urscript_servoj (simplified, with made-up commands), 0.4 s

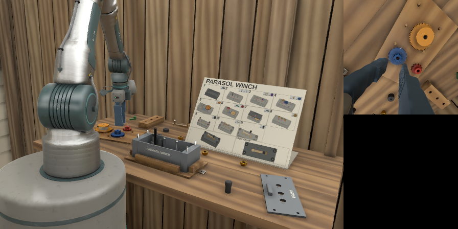R joints -37 26 119 0 30 86, 419 295 74, 8 6 -100, 75 65 10, 33. Torso joints 169. Base. Camera -350 -740 465, 70 67 -27, 70 -72 4
servoj([-0.6491, 0.4461, 2.0738, 0.0006, 0.5210, 1.5048])
rq_move(163)
set_torso([0.169])
set_base([0.000, 0.000, 0.0000])

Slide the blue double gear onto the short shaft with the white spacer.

servoj([-0.6611, 0.4578, 2.0638, -0.0010, 0.5091, 1.5357])
set_base([0.000, 0.000, 0.0002])
